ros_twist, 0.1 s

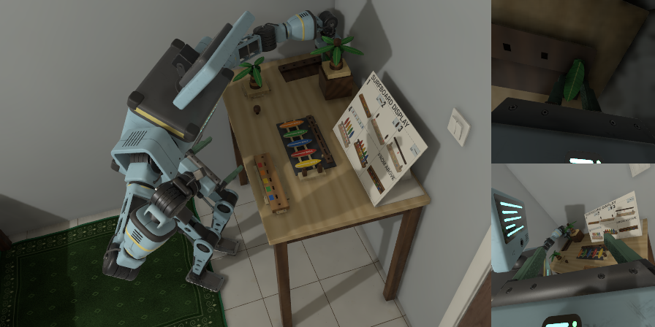R 361 -278 436, 33 94 -7, 86 -33 -39, 110. L 405 768 22, 4 -5 -100, 80 60 0, 29. Base. Camera 825 -1048 1379, -31 60 -74, 93 36 -10

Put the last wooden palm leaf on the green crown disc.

right_twist: {linear: {x: 0.000, y: 0.000, z: 0.000}, angular: {x: 0.00, y: 0.00, z: 0.00}}
right_gripper: {position: 0.110}
left_twist: {linear: {x: 0.001, y: 0.000, z: 0.079}, angular: {x: 0.00, y: 0.00, z: 0.00}}
left_gripper: {position: 0.000}
cmd_vel: {linear: {x: 0.000, y: 0.000}, angular: {z: 0.00}}
